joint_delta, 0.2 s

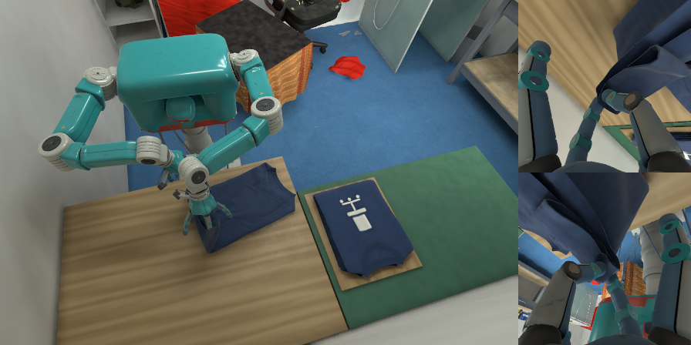R joints 88 37 -64 101 -72 79 65, 379 -3 228, -20 35 -92, -95 -31 9, 0, tips 0 -7 122, 75 0 122, 0 5 126, -75 0 122. L joints 101 28 -81 70 -98 79 -100, 601 53 230, 39 2 -92, -89 -27 -38, 0, tips 0 5 123, 76 0 122, 0 -8 126, -75 0 122. Torso joints 413. Base. Camera 956 158 1132, -50 9 -86, 17 99 0

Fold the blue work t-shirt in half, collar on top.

R513466492490491489525500t500529475i500500500m500454448r500500500 L490547499559497499513501t500467471i500500500m500545448r500500499 B500500500
